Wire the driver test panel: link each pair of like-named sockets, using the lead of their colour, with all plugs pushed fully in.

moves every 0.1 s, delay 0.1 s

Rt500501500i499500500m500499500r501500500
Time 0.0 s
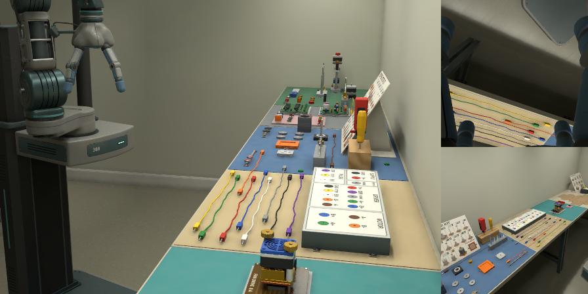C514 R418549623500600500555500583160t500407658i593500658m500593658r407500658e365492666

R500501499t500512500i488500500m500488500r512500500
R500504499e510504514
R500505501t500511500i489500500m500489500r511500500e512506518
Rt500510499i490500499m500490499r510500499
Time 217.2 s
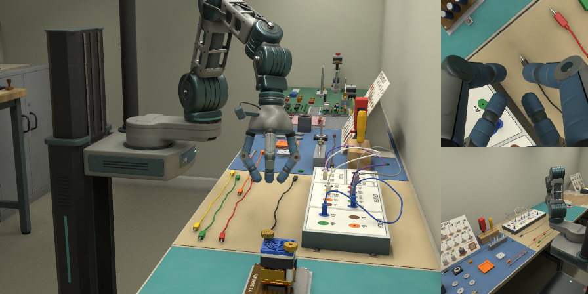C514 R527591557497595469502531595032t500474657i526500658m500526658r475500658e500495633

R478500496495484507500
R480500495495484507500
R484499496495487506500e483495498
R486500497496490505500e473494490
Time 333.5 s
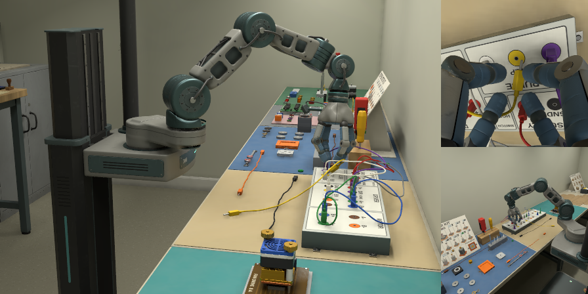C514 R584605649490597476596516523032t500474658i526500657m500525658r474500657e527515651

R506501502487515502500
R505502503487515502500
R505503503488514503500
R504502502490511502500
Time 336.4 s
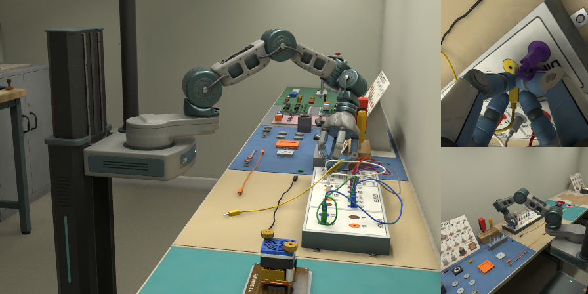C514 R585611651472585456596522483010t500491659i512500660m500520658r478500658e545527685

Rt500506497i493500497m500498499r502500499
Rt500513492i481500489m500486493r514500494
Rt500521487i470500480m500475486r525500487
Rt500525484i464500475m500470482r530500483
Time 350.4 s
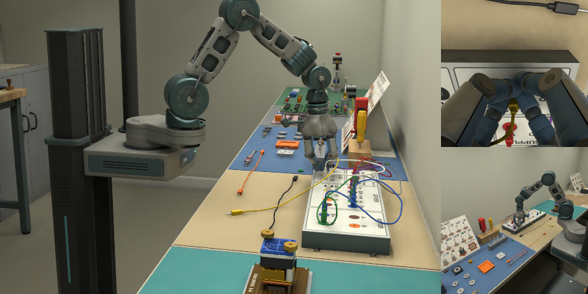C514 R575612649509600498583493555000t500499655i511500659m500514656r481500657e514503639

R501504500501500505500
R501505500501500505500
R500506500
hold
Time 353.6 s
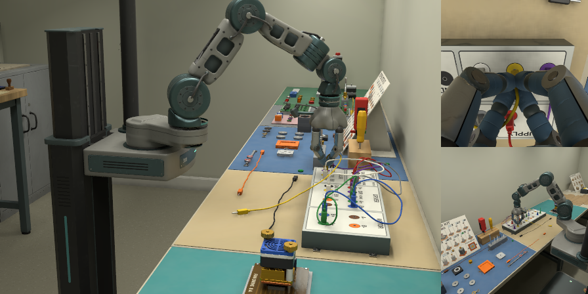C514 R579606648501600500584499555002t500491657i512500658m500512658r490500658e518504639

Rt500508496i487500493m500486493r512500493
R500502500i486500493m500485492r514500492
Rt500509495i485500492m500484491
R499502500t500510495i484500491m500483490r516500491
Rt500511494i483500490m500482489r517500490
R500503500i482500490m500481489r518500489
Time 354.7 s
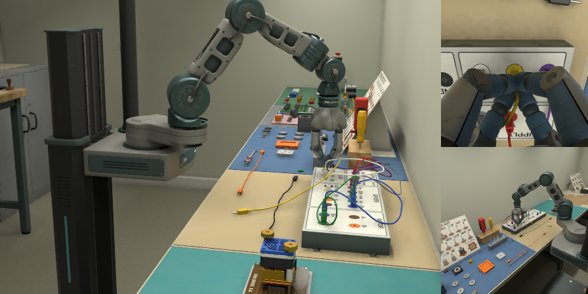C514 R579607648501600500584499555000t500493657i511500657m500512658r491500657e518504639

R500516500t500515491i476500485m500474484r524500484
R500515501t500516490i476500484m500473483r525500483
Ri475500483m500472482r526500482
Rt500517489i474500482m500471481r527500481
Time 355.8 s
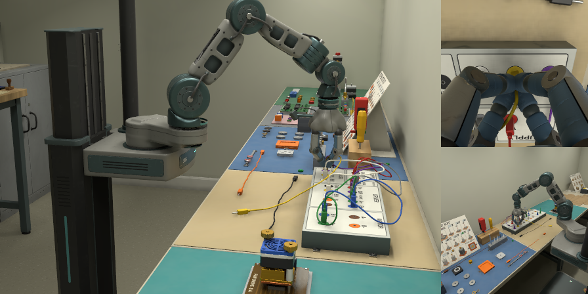C514 R579609648501600500584499555006t500488656i512500655m500513656r488500656e518505639

R499497500t500484502i518500502m500516501r482500502
R500492500t500494501i508500501m500509501r486500501e496500497
R500486500t500499500i502500500m500502500
R500480499
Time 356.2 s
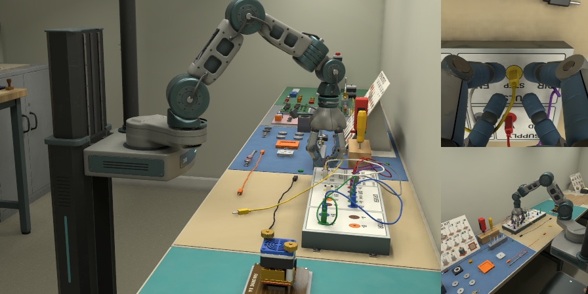C514 R579605648500600500584500555034t500474658i527500657m500527658r470500657e517504638

R497472497499499501500i498500500
R493468493499498502500i499500500r501500500
R482474484499495505500r505500500
R470485474498492508500r506500500
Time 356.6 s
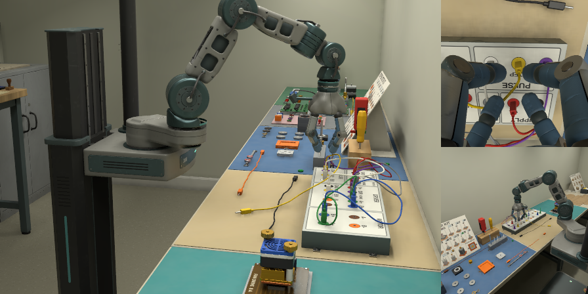C514 R575593645497600499582503558033t500474658i526500657m500526657r469500657e511500636

R464494469497491510500
R463498468497491510500
R463499468498490510500
R462499467498490510500
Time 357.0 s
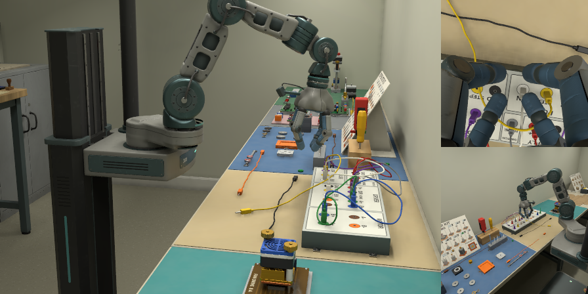C514 R559591631484599494571515568033t500474658i526500657m500526657r474500657e503498631

R462499468498491510500
R463501468498491511500
R463503468499491511500
R463506468499491511500
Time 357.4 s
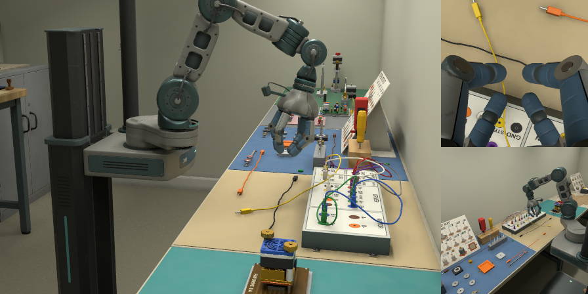C514 R542591617471595490558526577033t500474658i526500657m500526657r474500657e498497627

R464511468499491510500
R465516469499492510500
R466521470500492510500
R468524472500492509500
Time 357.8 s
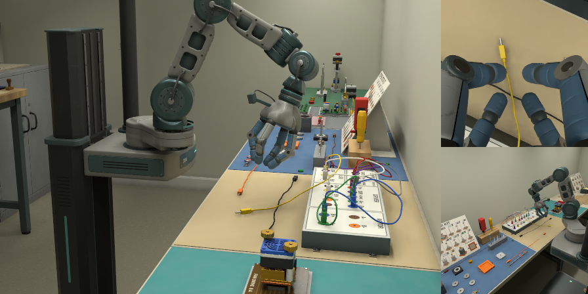C514 R527598603459590485544533583033t500474658i526500657m500526657r474500657e497498623

R473527476500493509500
R479527481500494508500
R487525488500496505500
R493520494
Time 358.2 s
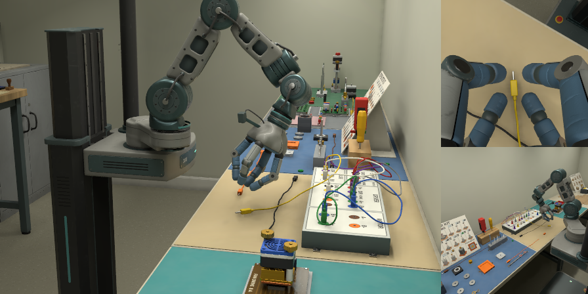C514 R517609595450585482533537587033t500474658i526500657m500526657r474500657e503502620

R498511498
hold
hold
hold
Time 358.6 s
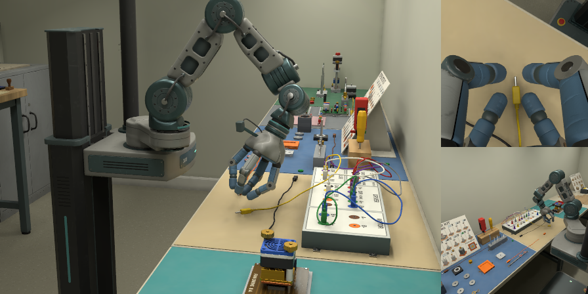C514 R516612594451585482532537587033t500474658i526500657m500526657r474500657e504503620

R504518503500498501500
R506534505500497501500e523519500
R505531504
R501518501t500505500i495500500m500495500r505500500
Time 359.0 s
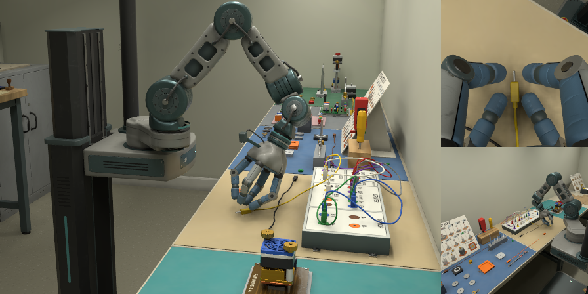C514 R518622596450584480530538588033t500474658i526500657m500526657r474500657e511509620

R500509500
R500506500t500505500i495500500m500496501
R500505500500499500500t500505500i495500500m500503501r497500501
Rt500505500i495500500
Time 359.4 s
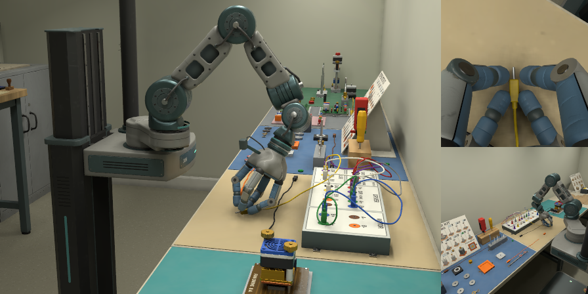C514 R518623596451585480530538588020t500480658i520500657m500519656r481500656e512510620

R499504499t500505500i495500500
Rt500505500i495500500r496500502
Rt500505500i495500500
Rt500505500i495500500
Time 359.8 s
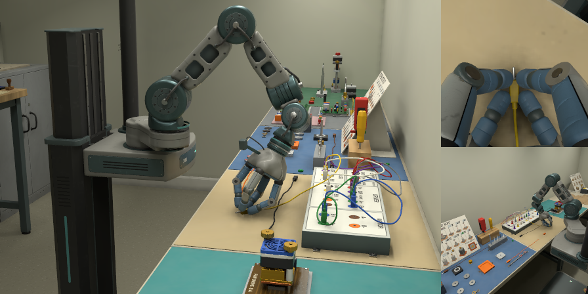C514 R518624596451585480529538588014t500486658i515500658m500519655r481500655e512510620

R500502500t500505500i495500500
Rt500506500i495500500
Rt500506500i494500500
Rt500502499i497500499r497500502
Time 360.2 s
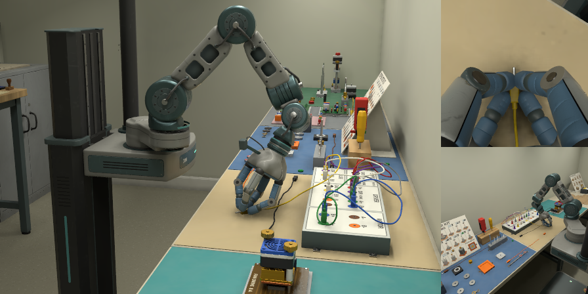C514 R518623596451585480529538588011t500490659i512500659m500520656r480500656e512510620

Rt500509494i487500492m500493497r507500497
Rt500516489i476500484m500482491r518500491
Rt500521486i470500478m500475485r525500485
Rt500519487
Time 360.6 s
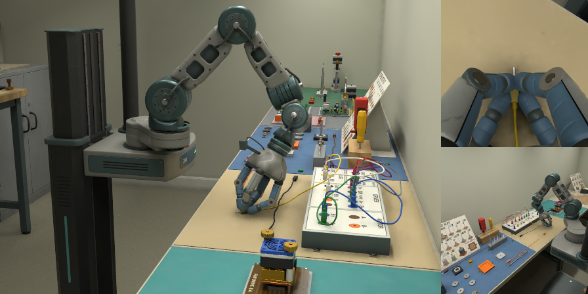C514 R518624596450584480529538588007t500492657i509500657m500518655r483500655e513510620

hold
R499500499501500499500i472500480m500477486
R498497499502500494500t500519488
R497491499504500489500
R497483499506500485500t500517490i475500483m500480489r520500489
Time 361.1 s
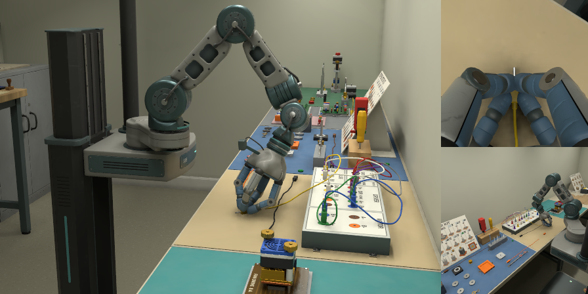C514 R518623596455587482531535589007t500492657i509500657m500518655r483500655e506506618

R500477500507500483500t500514491i479500486m500484491r516500491
R506475502507500483500t500516490i476500483m500481489r519500489
R512477503507500484500t500518489i473500481m500478487r522500487
R510486502505500490500t500517490i475500483m500480489r520500489
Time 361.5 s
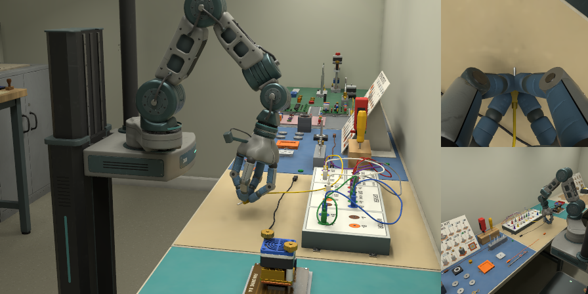C514 R520614596478597490537518591007t500492657i509500657m500518655r483500655e486497616

Rt500515492i478500486m500482491r517500491
R501500500t500513492i480500487m500485492r515500492
hold
R500498500
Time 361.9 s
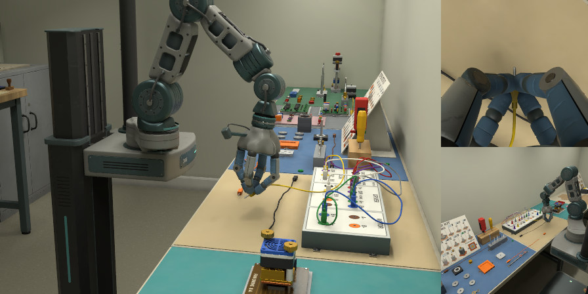C514 R522611597484598493538513592007t500492657i509500657m500518655r482500655e483496615

R502489501500502499500
R507477503499503496500
R516469507499506491500
R526466510499509487500
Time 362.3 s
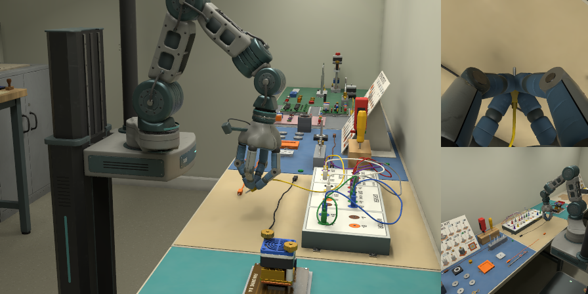C514 R524605598488599493542512590007t500492657i509500657m500518655r482500655e477494617

R532470511499510486500t500515491i477500485m500481490r518500490
R533477512499510486500t500514492i479500487m500483491r516500492
R534485512500511485500i480500487m500484491r515500492
R534491512500511484500
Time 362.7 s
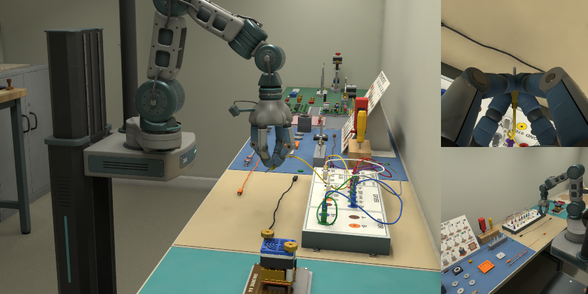C514 R538593603508599492556503583007t500492657i509500657m500518655r482500655e472493620

R534497512501510484500i478500486m500483491r516500491
R534501512502510485500t500516490i476500484m500480489r519500489
R534503512502510485500t500518489i473500481m500477487r522500487
R535505512502510484500t500519488i472500480m500476486r523500486
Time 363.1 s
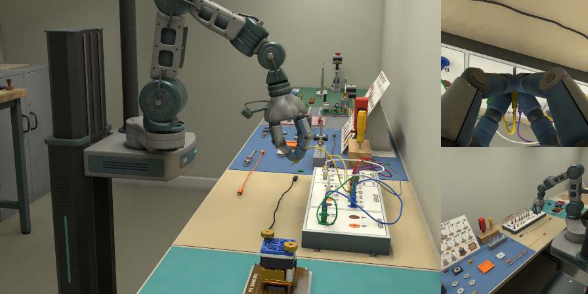C514 R554592608529595490568487572007t500492657i509500657m500518655r483500655e474493622

R535510512503509484500
R533517511504509484500
R525525509503508486500
R516530506503506489500e527509500
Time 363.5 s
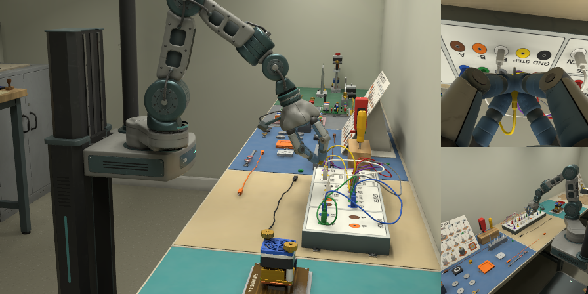C514 R569597613548587489572468561007t500492657i509500657m500518655r483500655e484494623

R507529503502504493500e523510499
R502523500
R500513499
R499505499t500514492i479500487m500484491r515500492
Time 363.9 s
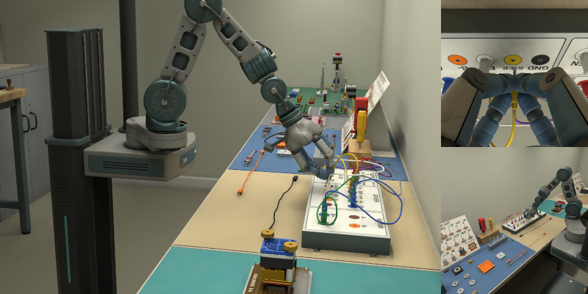C514 R572608614554583489572461557007t500492657i509500657m500518655r483500655e492497623

Rt500513492i480500487
hold
R500501500499500499500
R497504500498500493500m500485492
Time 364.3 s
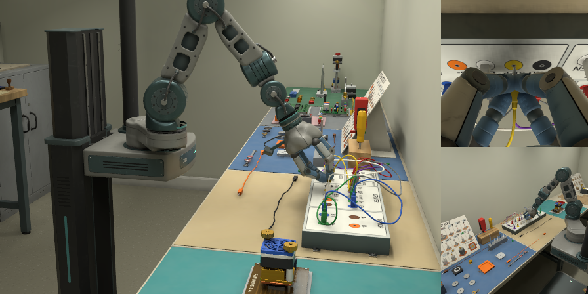C514 R572608614555583488572460557007t500492657i509500657m500518655r482500655e492498623

R494507500497500486500e500506502
R495506500497500485500t500514492i478500486m500483491r517500491e502510503
R499504500498500487500e503510503
R503503500t500513493i480500487m500485492r515500492e505508502
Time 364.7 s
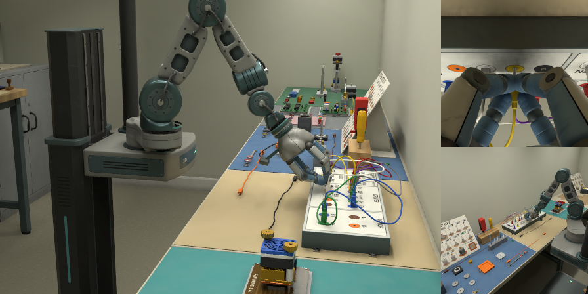C514 R571610614568571485564451559007t500492657i509500657m500518655r483500655e493501624

R503503500499500498500e502504501
R502503499500500502500e497504498
R501501500501499504500
R499499500502500509500
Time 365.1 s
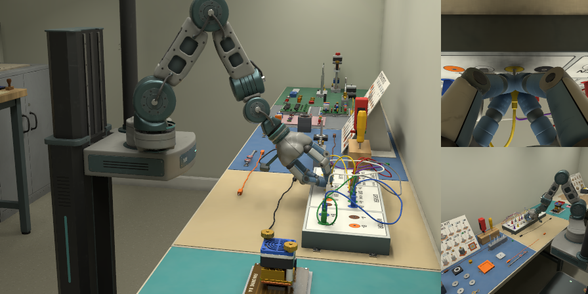C514 R572611613570570485563449559007t500492657i509500657m500518655r482500655e493502624

R499499500503500515500t500511494i483500490m500488494r512500494
R498499500503500518500t500509495i485500491m500490495r509500495
R498499500503500517500t500511493i482500489m500487493r512500493
R499500500502500510500t500513492i479500487m500484492r515500492
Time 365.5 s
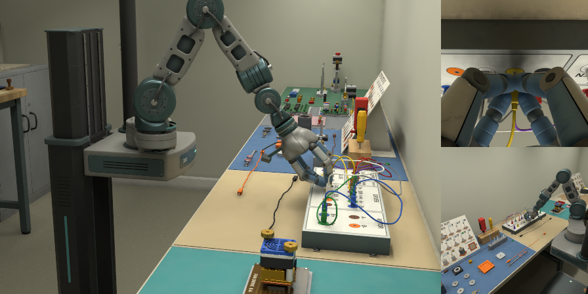C514 R571611613554583488572461557008t500492657i510500657m500518655r482500655e492500622

Rt500515491i477500485m500481490r518500490
Rt500517490i474500482m500479488r521500488
Rt500518488i472500480m500477486r523500486
Rt500515491i476500484m500481489r519500489
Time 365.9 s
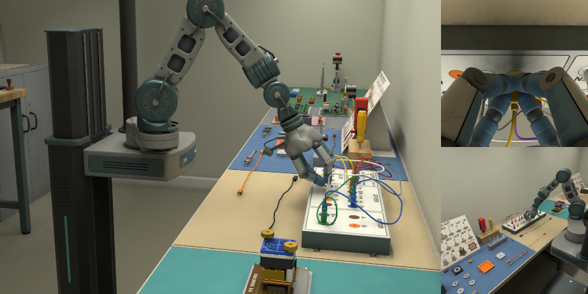C514 R571611614549586489574465557006t500492656i509500657m500517655r483500655e492500622

Rt500509495i485500491m500489495r511500495
Rt500502498i495500496m500498499r502500499
R500500500501500501500t500500499i498500498m500501500r499500500
R501500500502500507500r499500500
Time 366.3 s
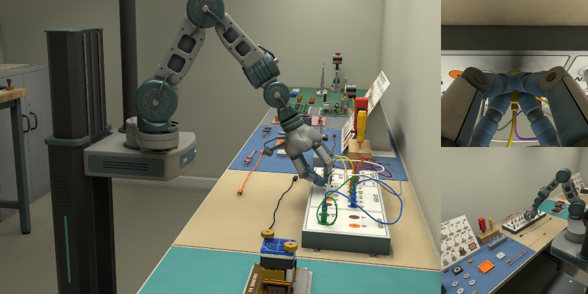C514 R571611614549587490574465557010t500491656i511500657m500519656r481500656e492500621

R502500499503500514500t500501499i497500498
R503501500504500519500m500499500r501500500
R503501500504500520500i497500498
R503501499504500519500t500510495i485500491m500487494r513500494
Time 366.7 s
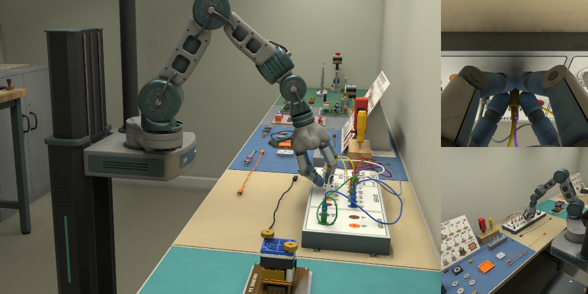C514 R571611614526596494581481555011t500490656i512500657m500520656r480500656e499502620

R504502499504500519500t500520487i470500479m500472483r528500483
R502502499502500513500t500527481i461500468m500463473r536500474
R501502500
R499501500500500501500m500466475
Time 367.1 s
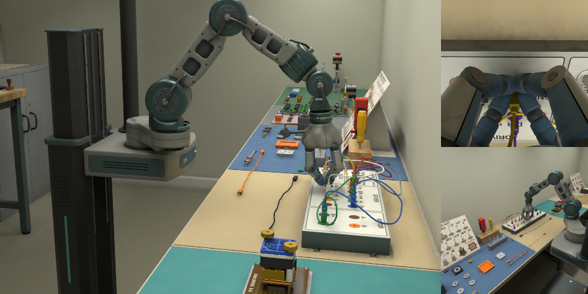C514 R571611613509600498583494555005t500493655i509500656m500517655r483500654e507505620

Rt500524483i462500469
hold
R500502500500500501500t500525483i461500469
R500504500501500503500
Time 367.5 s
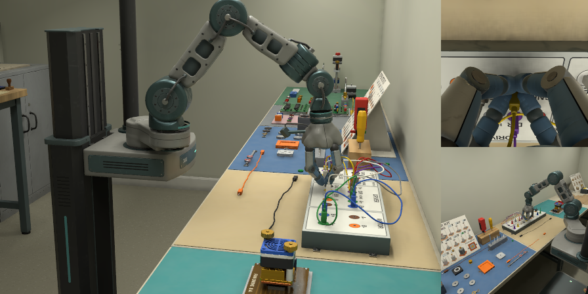C514 R571611613508600498583494555005t500493655i509500656m500517655r483500654e507505620

R500506500501500505500
hold
Ri461500467
hold
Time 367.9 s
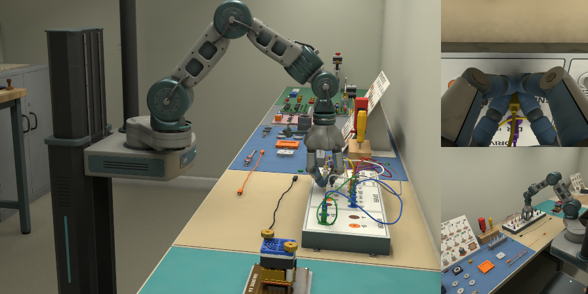C514 R571612613504600499584497555005t500493655i509500657m500517655r483500654e510506620

hold
hold
R499504500
R500506500
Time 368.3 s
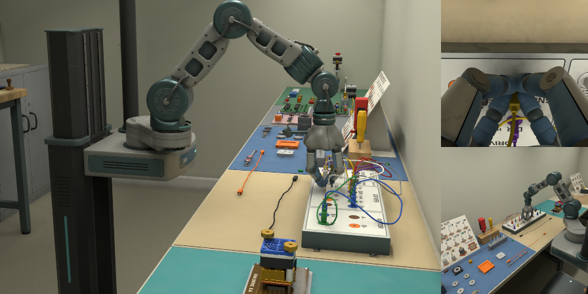C514 R572613613504600499584497555005t500493655i509500657m500517655r483500654e510506620

R499506500
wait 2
R499506500
Rt500524482i462500468m500467476r533500476
R499505500t500515489i472500479m500475484r525500485
R499503500t500497498i495500494m500492497r508500497
R499502500t500485502i512500501m500505503r494500503
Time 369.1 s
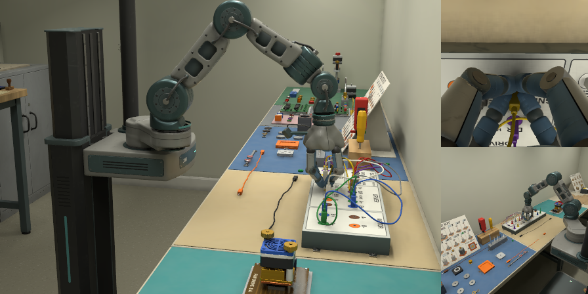C514 R571613613505600499584497555005t500493655i509500657m500517654r483500654e510506620

R500500500t500484502i514500501m500507503r493500503
R501492499501500502500m500507503r492500503
R504483499501500503500m500506502r494500502
R509483498m500502501r498500501
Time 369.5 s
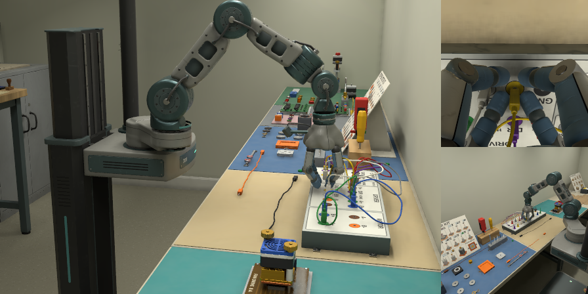C514 R572610613502600500584498555028t500477657i522500657m500524658r476500657e510506620

R512490498500500502500m500500499
R509496498r501500499
Rm500499499
Rm500499500
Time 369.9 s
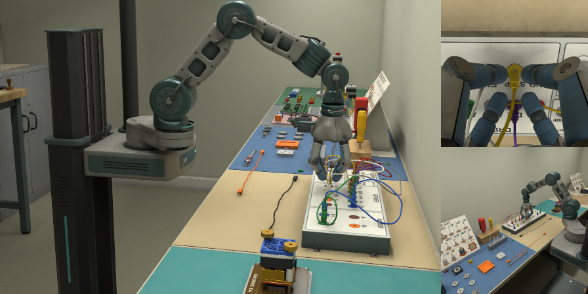C514 R575606613500600500583500555029t500476657i524500657m500524657r475500658e512507620

Rt500504500i495500500m500496500r505500500
R500501500r504500500
R500501500t500504500m500495500r504500500
Rt500504500i495500500m500495500r505500500
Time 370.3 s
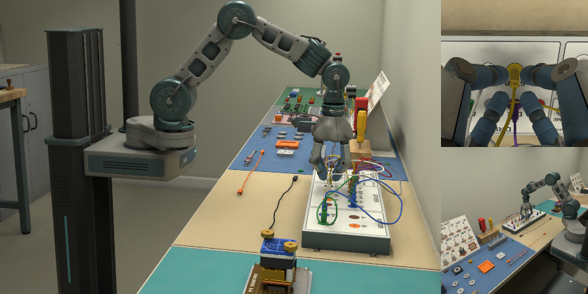C514 R575606613500600500584500555023t500479657i520500657m500521657r479500657e512507620

Rt500504500i495500500
Rt500504500i495500500m500495500r504500500
Rt500504500i495500500m500495500r505500500
Rt500504500i495500500m500495500r505500500
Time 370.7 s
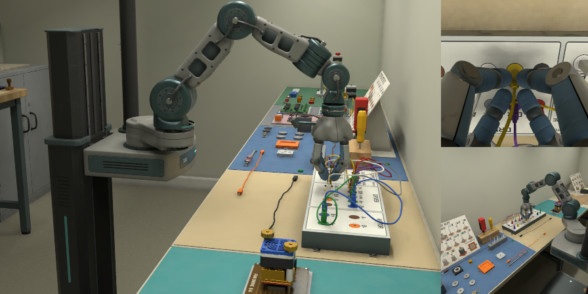C514 R575607613500600500584500555014t500484657i515500657m500516657r483500657e512507620

Rt500504500i495500500m500495500r505500500
Rt500505500i495500500m500495500r505500500
Rt500505500i494500500m500495500r505500500
Rt500505500i494500500m500499500r500500499
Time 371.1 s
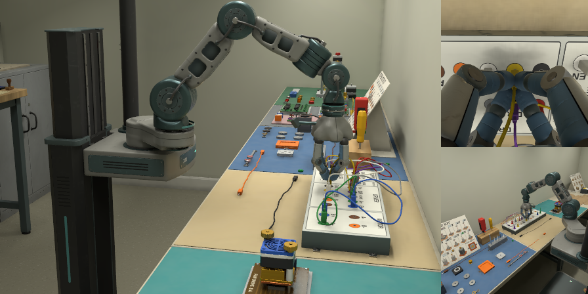C514 R575606613500600500584500555006t500488658i511500658m500512658r487500658e512507620

Ri497500499m500500499r500500499
Rt500511494i482500489m500482490r518500490
Rt500520486i468500477m500467478r533500479
Rt500527480i459500466m500458467r542500468
